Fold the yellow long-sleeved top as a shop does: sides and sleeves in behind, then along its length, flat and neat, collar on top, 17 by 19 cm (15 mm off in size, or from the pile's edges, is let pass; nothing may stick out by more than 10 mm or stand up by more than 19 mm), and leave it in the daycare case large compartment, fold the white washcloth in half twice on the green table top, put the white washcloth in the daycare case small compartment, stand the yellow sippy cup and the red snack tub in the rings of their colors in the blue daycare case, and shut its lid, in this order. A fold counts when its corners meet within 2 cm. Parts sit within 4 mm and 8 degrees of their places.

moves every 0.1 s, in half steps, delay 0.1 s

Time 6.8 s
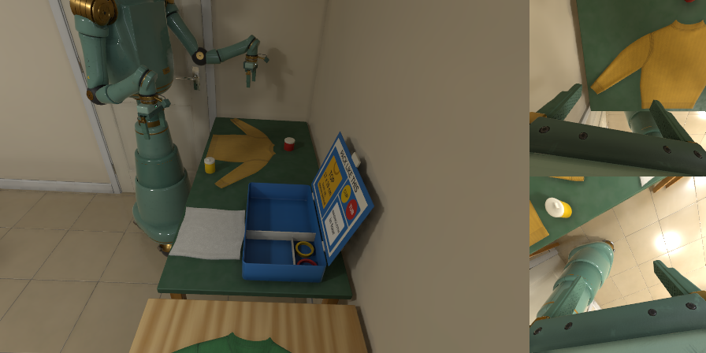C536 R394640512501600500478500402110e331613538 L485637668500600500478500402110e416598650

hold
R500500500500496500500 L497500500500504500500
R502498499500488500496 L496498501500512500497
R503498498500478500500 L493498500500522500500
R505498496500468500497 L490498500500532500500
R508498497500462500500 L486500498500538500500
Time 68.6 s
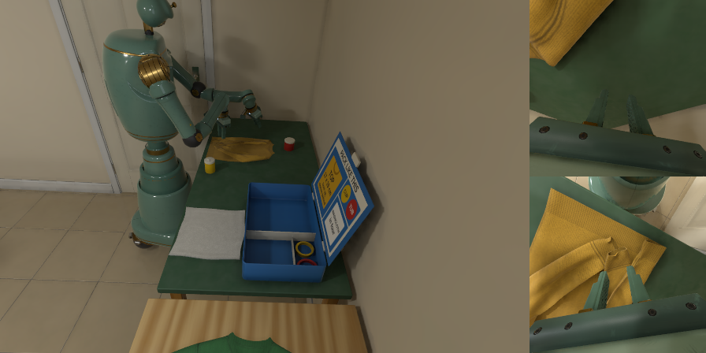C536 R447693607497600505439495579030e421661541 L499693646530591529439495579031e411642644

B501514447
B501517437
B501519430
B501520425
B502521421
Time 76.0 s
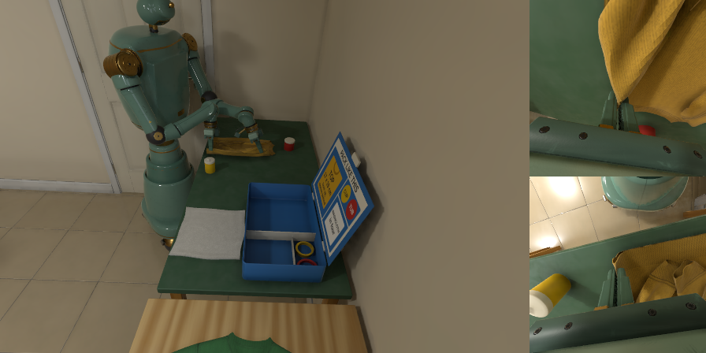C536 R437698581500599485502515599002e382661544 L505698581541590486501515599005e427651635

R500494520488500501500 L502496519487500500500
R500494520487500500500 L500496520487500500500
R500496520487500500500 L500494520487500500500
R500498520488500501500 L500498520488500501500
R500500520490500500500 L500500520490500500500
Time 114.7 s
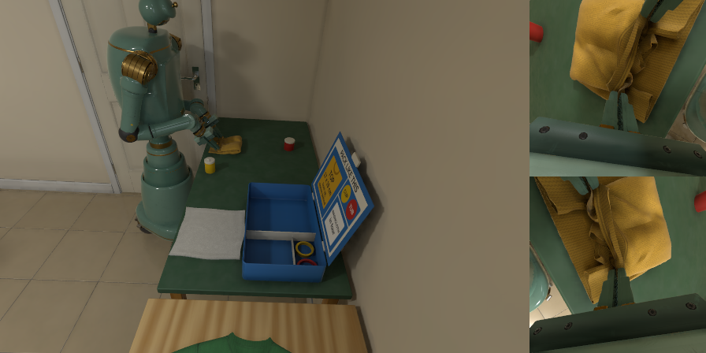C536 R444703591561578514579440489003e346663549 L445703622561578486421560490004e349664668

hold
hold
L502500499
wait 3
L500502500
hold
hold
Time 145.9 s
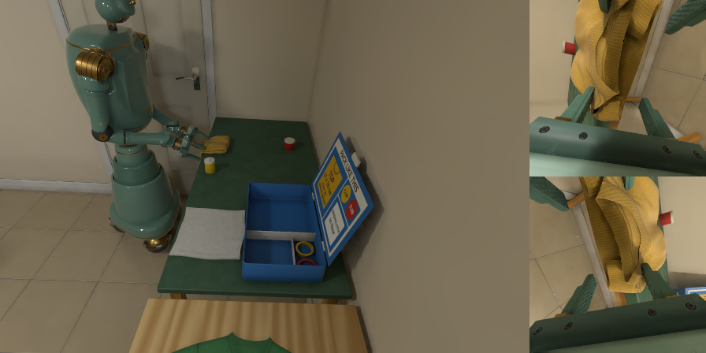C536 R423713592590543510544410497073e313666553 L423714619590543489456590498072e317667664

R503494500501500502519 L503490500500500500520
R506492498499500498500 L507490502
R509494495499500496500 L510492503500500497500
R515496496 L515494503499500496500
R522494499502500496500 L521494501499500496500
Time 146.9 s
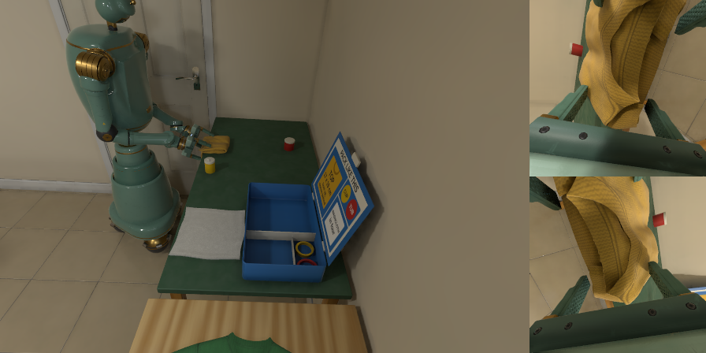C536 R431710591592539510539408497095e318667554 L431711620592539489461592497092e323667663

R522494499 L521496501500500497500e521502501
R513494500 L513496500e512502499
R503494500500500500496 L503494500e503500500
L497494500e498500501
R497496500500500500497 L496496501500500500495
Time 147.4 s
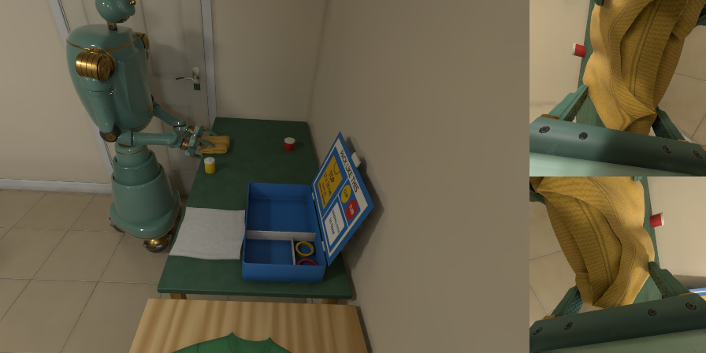C536 R434709591592538511538408497091e321667554 L434710620592537489462593498092e325667664

R493496500 L493496500
R490496500500500500497 L489496499500500500497
R486496501 L486496498
R486496501500500500496 L487496500500500500497
R487496500500500500497 L486496501
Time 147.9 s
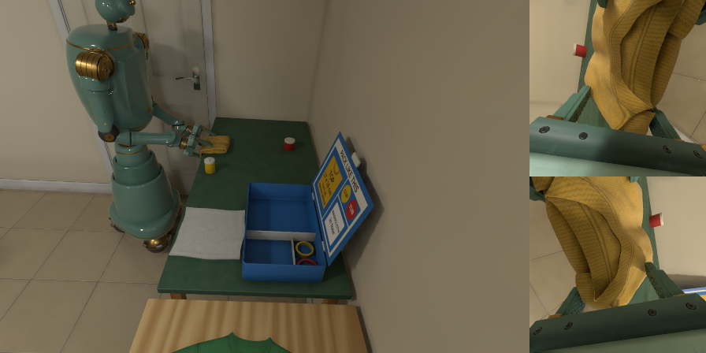C536 R432708591592538511538408497081e318667554 L432709620592537489462593498081e323667664

R487496500500500500497 L487496500500500500497
R486496501 L487494500
R487496500500500500491 L487496500500500500495
R490494500 L487496500
R491494502500500500486 L490494500500500500495
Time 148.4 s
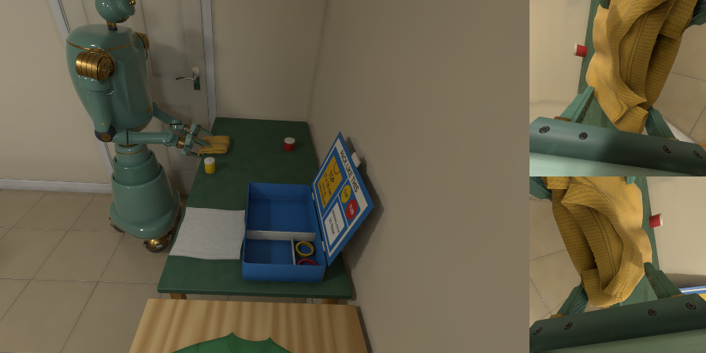C536 R429707591592538510538408497082e315667553 L428708620592537489462592498073e319667665

R491494502 L493494500
R493494500500500500494 L493494500500500500494
R494492499 L493494500
R494492499502500499494 L494492499500500500494
R493492500 L494492499
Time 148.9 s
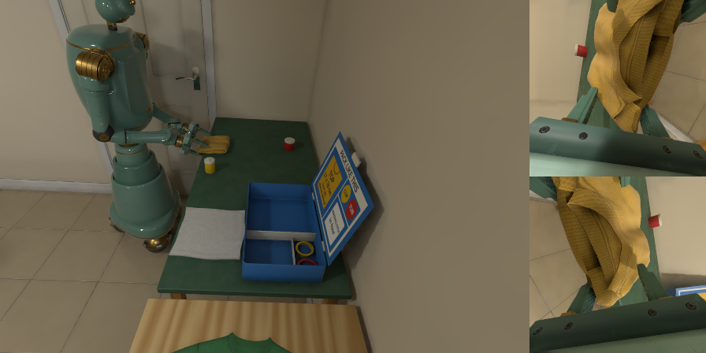C536 R427706591592538511538408496056e313666552 L426707620592537489462592498057e318667665

R494492499499500498492 L494492499500500500491
R496492501 L497490500
R498492501500500500492 L497490500500500500493
R498492501 L498492501
R500492500 L498492501
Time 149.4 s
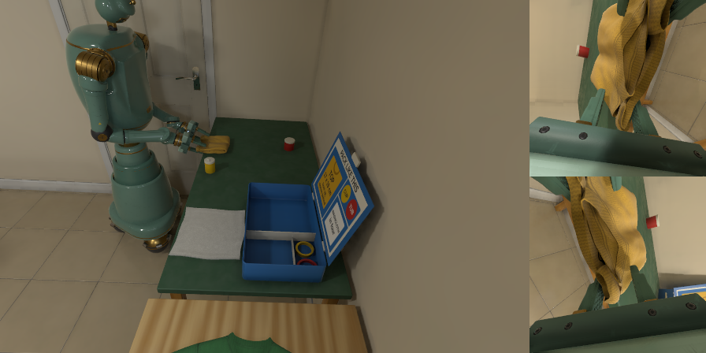C536 R426704591592537511538408496040e312666552 L425705620592538489462592498041e316667666

L500494500
R500496500
hold
hold
hold
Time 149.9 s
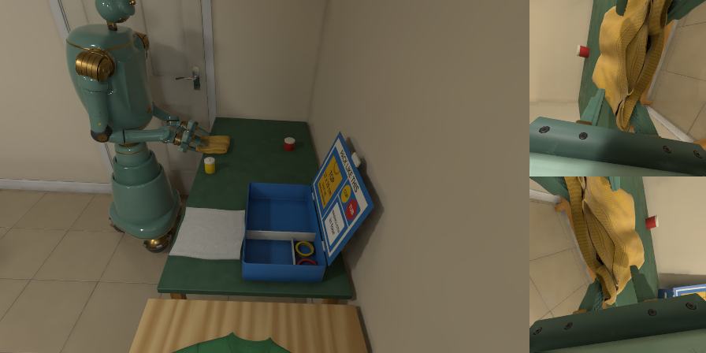C536 R425703591592537511538408496040e312666551 L425704620592538489462592498041e316667666

R496500501500500500497 L497500500500500500497
R493500500500500500495 L493500500
R490500500 L490498500500500500497
R490500500 L490500500
L493500500
hold
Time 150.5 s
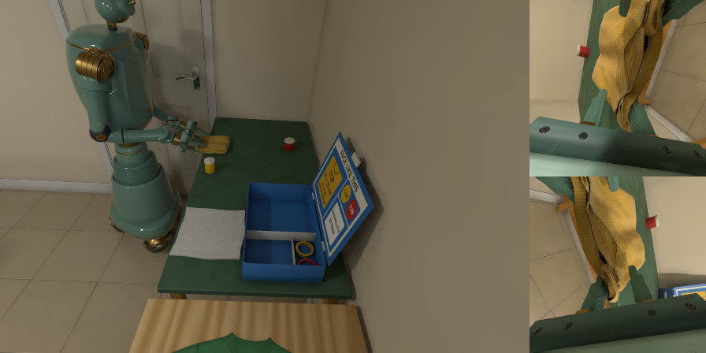C536 R424703591592537511538408496035e310666552 L424704620592538489462592498035e315667666

hold
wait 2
R496498501
R493496500
R493496500
R494498499500500500493 L499500498500500500493
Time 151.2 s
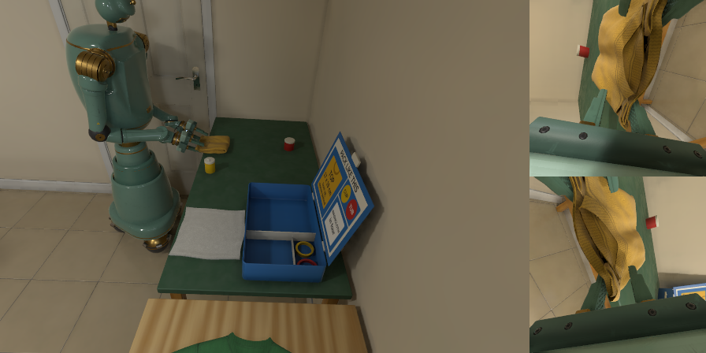C536 R423703591592537511538408496035e309666551 L423704620592538489462592498035e315667666

R497502500 L499502498
R497504500500500500492 L497506500500500500491
R496506501 L496508501
R496506501500500500490 L496508501500500500493
R496508501500500500490 L497506500
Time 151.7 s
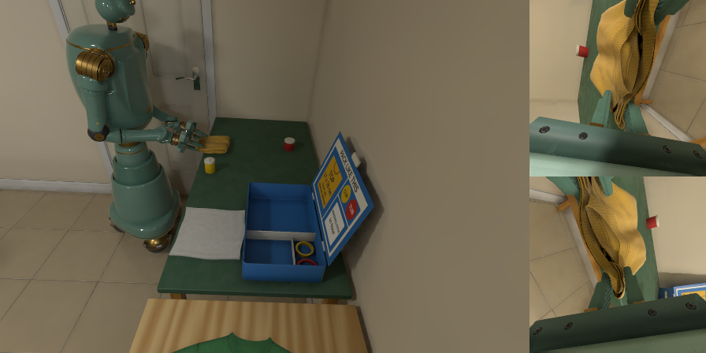C536 R422704591592538511538408496011e309666552 L423705620592538489462592498015e314666666

R497508500500500500497 L497506500500500500493
R497508500 L497506500500500500493
R497506500 L496508501
hold
hold
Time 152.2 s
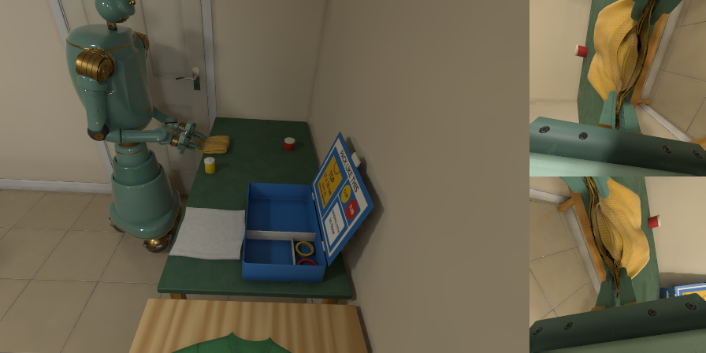C536 R421705591592537511538408496008e308665553 L422707620592537489462593498008e314666665

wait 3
R498502501 L497504500
hold
hold
R499500498
hold
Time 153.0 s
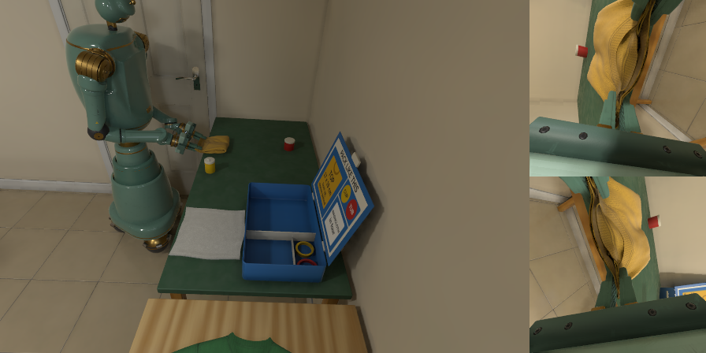C536 R421706591592537511538407496008e308665553 L422707620592537489462593498008e314666665

hold
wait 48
R503492500 L498494501
R503482500 L497482500
R506470501 L497470500
R507460500 L500458500
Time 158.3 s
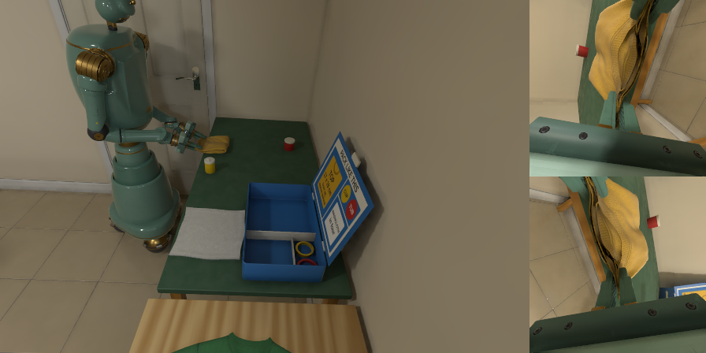C536 R421703591592538510538408496007e308665551 L422704620592538489462592498007e313666666

R512456499499500506500 L506454501501498504500
R514458499500500510500 L510456500500498510500
R517460499500500513500 L517458499499500511500
R518460501500500513500 L520460500500500513500
R521460501500500513500 L520460500501500514500
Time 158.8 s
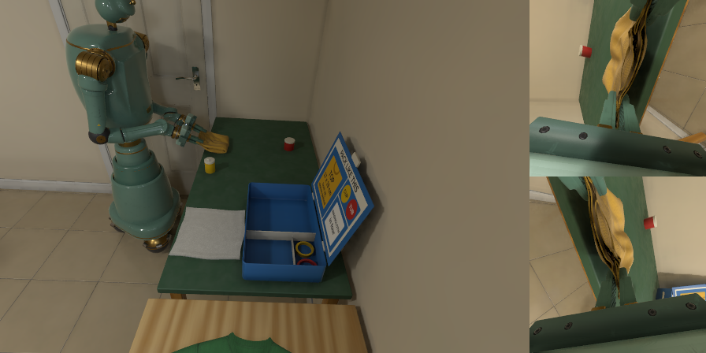C536 R424692591589544510545411496007e315667545 L425693620589543489456590497007e317667668

R521460501499500516500 L520460500501500517500
R522462499499500518500 L522464499501502517500
R523464500500500520500 L523464500500500520500
R524464499501500522500 L524464499500500520500
R524464499501502522500 L524466499500500520500
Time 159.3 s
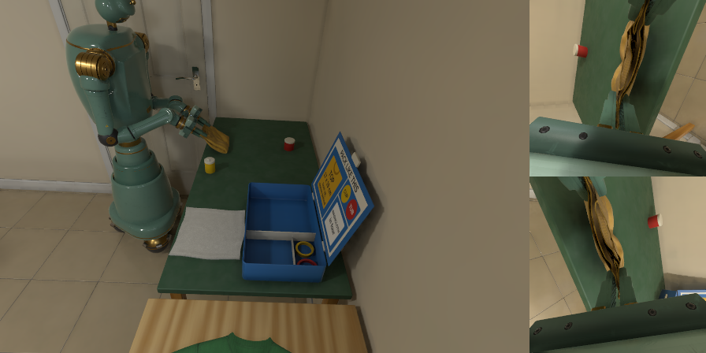C536 R430683591581557511558419497007e328668545 L430684620581558489442581497007e329668666

R526466501500502520500 L524466499500500520500
R527466502500500520500 L526466501500500520500
R527468499500500520500 L528468501500500520500e570488489
R529468498500500520500 L530468500500500520500
R533470500499500518500 L533470500500500520500
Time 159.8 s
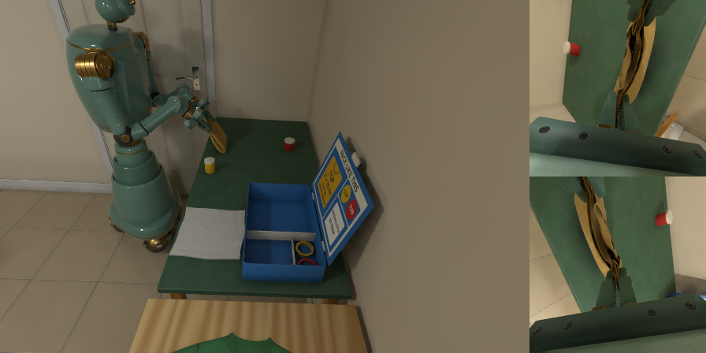C536 R437674591570571511572430496007e345665548 L437675620570571489429570498007e346665663

R536472500499500518500 L534472499502500519500
R537472499501500517500e575472503 L536474500501500517500
R536472498501500517500e573468500 L536474500501500517500
R535472496501502517500e568466500 L533472500501500517500
R532470498501500517500 L531470501501500517500
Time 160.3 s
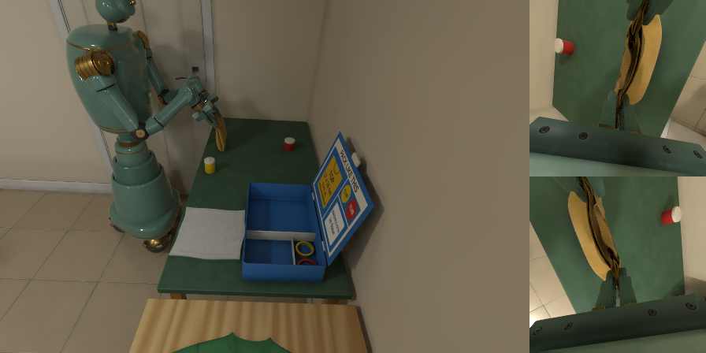C536 R446667591557581510582443497007e364658549 L446668619557581490418557498007e363658660

R524466499501500514500 L526468501499500516500
R520462500501500512500e544470509 L520464500499500511500
R516460501500500507500e535474516 L514460499500500507500
R514460502499500506500e533474513 L516460501501500504500
R514458499e534472502 L516458501501500504500
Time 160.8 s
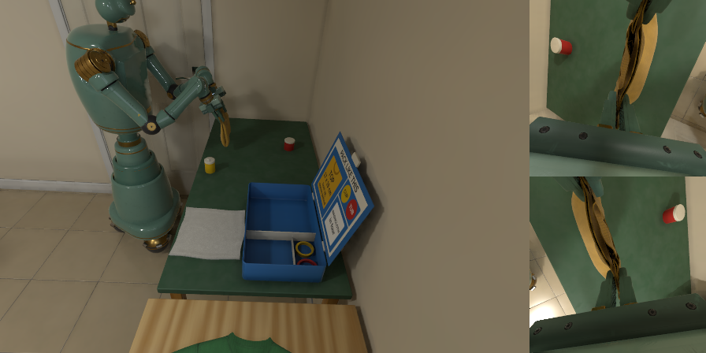C536 R452659591548587511588452496007e376650552 L452659619548587490412548498007e376650659

R514456499501500504500 L513456500
R512452499501500504500 L510452500500500503500
R510452500501500504500 L508452501499500506500
R507454500500500503500 L507454500e537464512
R504458499500500503500 L506458501500500503500
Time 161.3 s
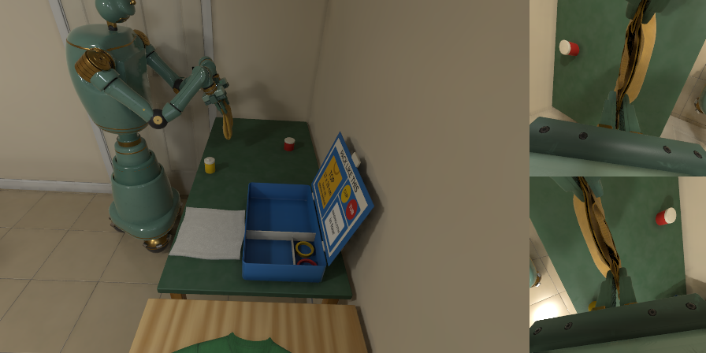C536 R455647591545589511589455496007e385642550 L455648619545589489411545498007e385641661

R502466499500500503500 L501468502500500503500
R500474500 L500476500
L500486500
hold
hold
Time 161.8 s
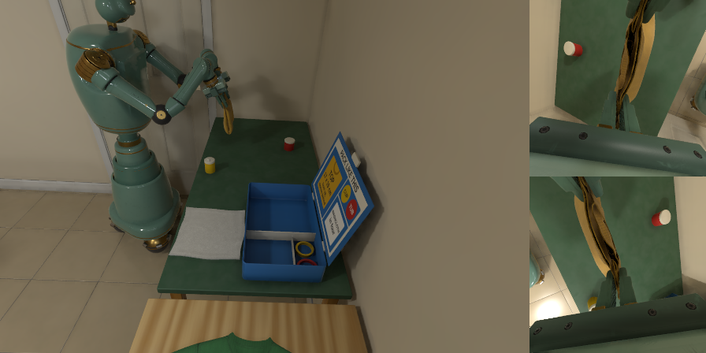C536 R456641591544589511590456497007e388638549 L456642619544589489410544498007e388638662

hold
hold
hold
R497498500
hold
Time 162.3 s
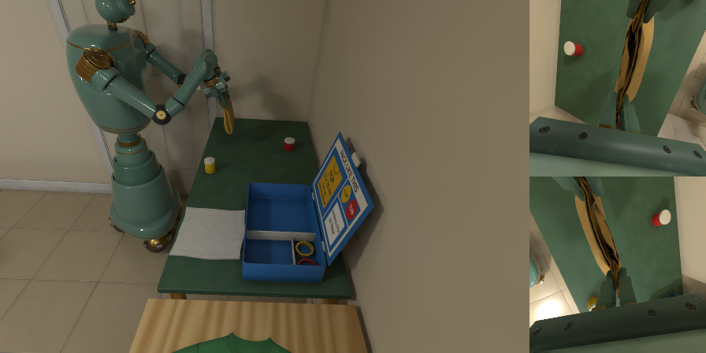C536 R456641591544589511590456497007e388638549 L456642619544589489410544498007e388638662

R498498501
R498498501
hold
hold
hold
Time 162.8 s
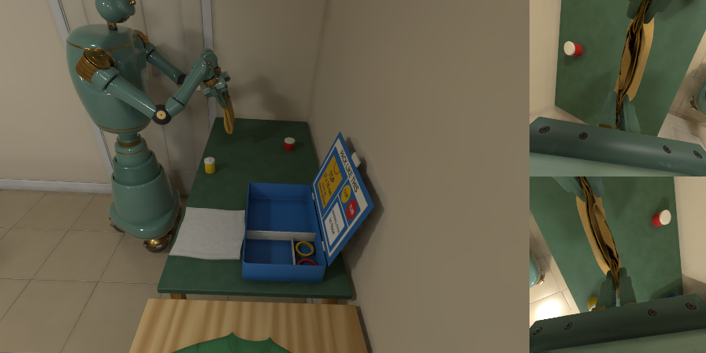C536 R455641591544589511590456497007e388638549 L456642619544589489410544498007e388638662

hold
hold
hold
hold
hold
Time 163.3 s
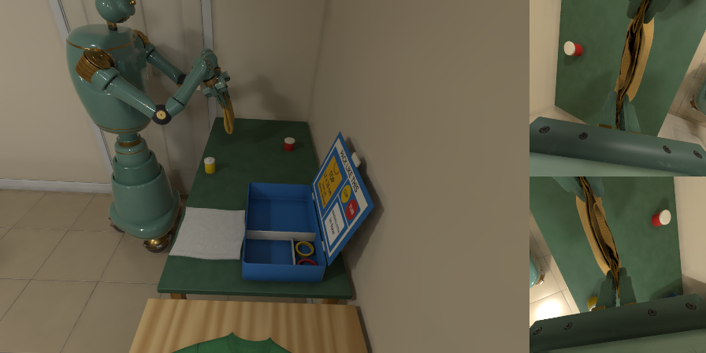C536 R455641591544589511590456497007e388638549 L456642619544589489410544498007e388638662

hold
B501498500
B503494500
B505489500
B507485500
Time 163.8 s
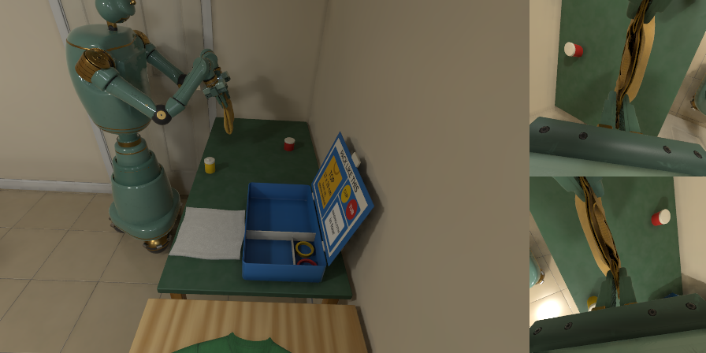C536 R456641589544589511590456497007e389638547 L457642617544589489410544498007e389638660

B510480500
B512476500
L499500498 B514472500
B516468500
B518464500
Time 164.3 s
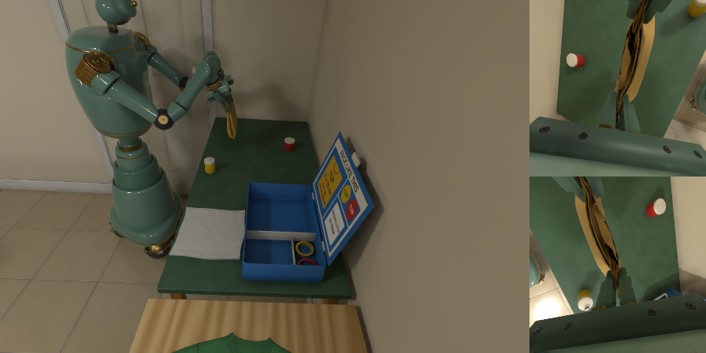C536 R463641576544589511590456497007e395638534 L463642604544589489410544498007e396638646

B519461500
B521458500
B523454500
B523452500
B524450501
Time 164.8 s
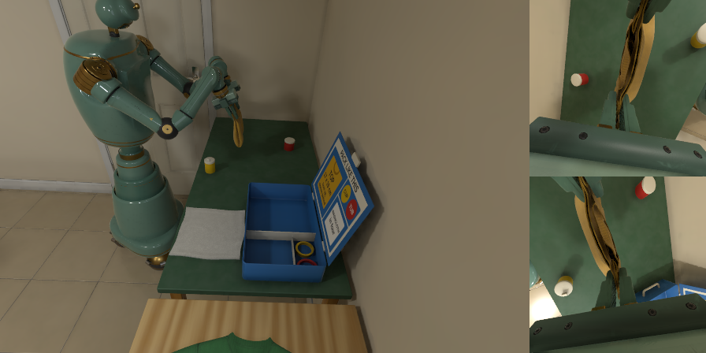C536 R474641553544589511590456497007e406638511 L474642581544589489410544498007e407638624

B526447501
B527447500
B528445500
B528444500
B527444500
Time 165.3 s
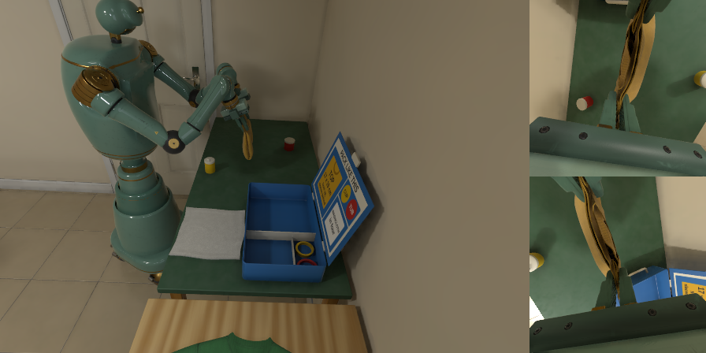C536 R488641525544589511590456497007e420638483 L488642553544589489410544497007e420638596

B527444500
B528444500
B528445500
B527446500
B526447500
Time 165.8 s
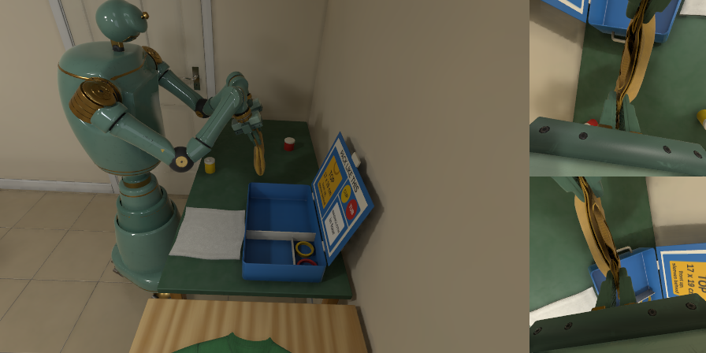C536 R502641496544589511590456497007e434638454 L502642524544589489410544497007e435638567

B524450500
B524451500
B523454500
B522456500
B520460500
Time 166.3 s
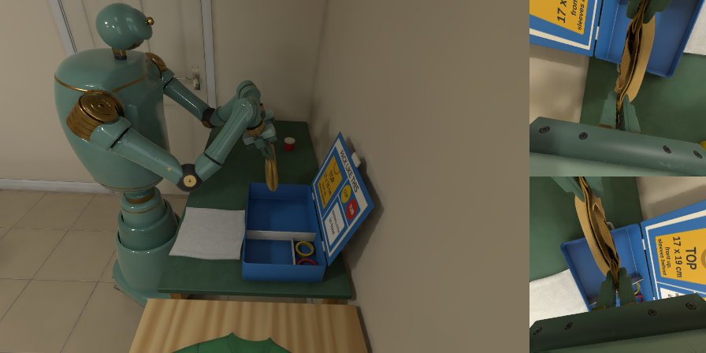C536 R514641471544589511590456497007e446638429 L514642499544589489410544497007e447638542

B518464500
B516468500
B514471501
B512475500
B510479500
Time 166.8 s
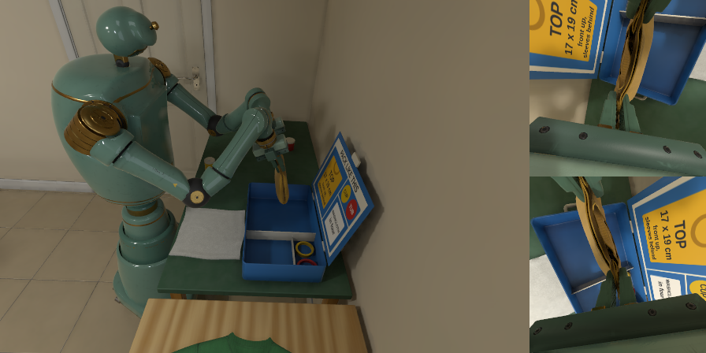C536 R522641455544589511590456497007e454638413 L522642483544589489410544497007e455638526

B508484500
B506489500
B504493500
hold
hold
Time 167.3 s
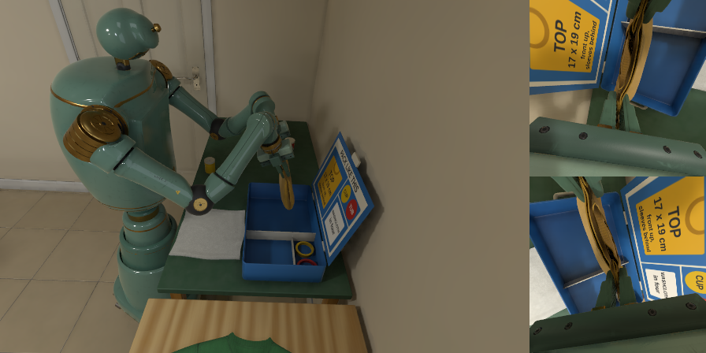C536 R525641449544589511590456497007e457638408 L525642478544589489410544497007e457638520

hold
hold
hold
hold
hold
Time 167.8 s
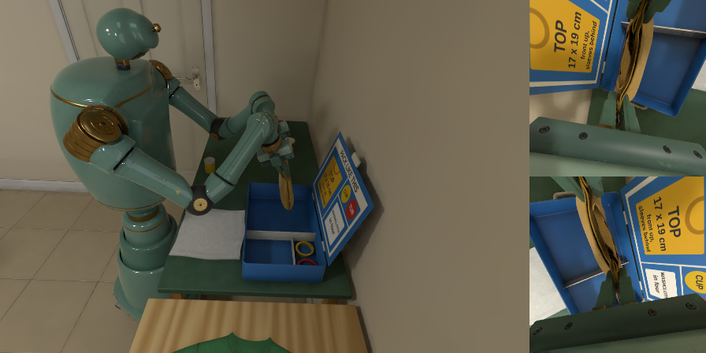C536 R525641450544589511590456497007e457638408 L525642478544589489410544497007e457638520

hold
R507500500 L507500500
R516500501500500503500 L516500501500500503500
R527502502501500504500 L527502502501500504500
R534506502501500504500 L535504503501500504500
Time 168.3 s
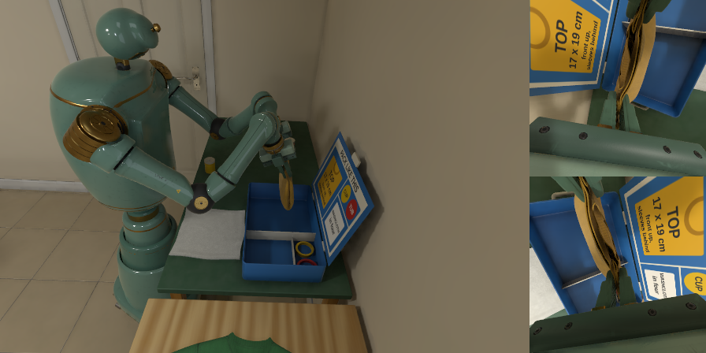C536 R528641450542590511591458497007e458636410 L528642478542590489409542497007e458636519

R536510500501500504500 L537508502501500504500
R533510500501500504500 L534510502501500504500
R531510501501500504500e506486534 L531510501501500504500
R528512501501502504500 L528512501501500504500
R526514501501502504500 L527512502500500503500
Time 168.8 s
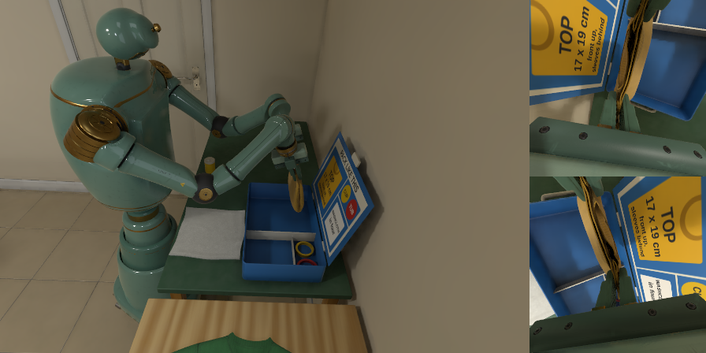C536 R537644450537592511593463496007e460632417 L537645478537592490407537498007e461631513

R524516499501500504500 L524514502498500504500
R522518499499500506500 L521516501499500506500
R517518499499500506500 L518518501502500506500
R516522501499500506500 L516524501500500507500
R513528500500500507500 L514526499499500506500
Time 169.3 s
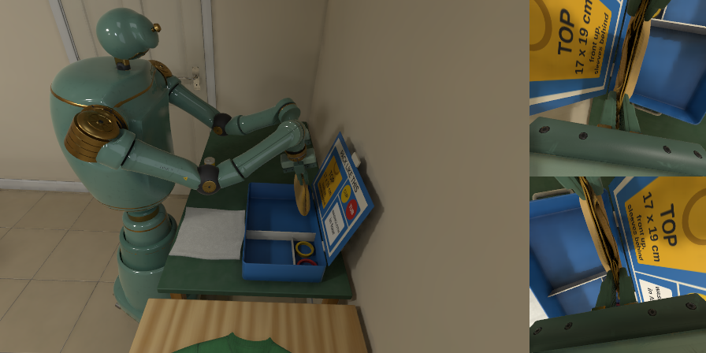C536 R543650450532594511595468496007e463628421 L543651479532594490405532498007e463626510

R513530500500502507500 L514530499499500506500
R513534500500502507500 L514532499500500507500
R512536499500500507500 L513534500500498507500
R510534500499500506500 L508536501500498507500
R506534501499500506500 L506536501500500507500
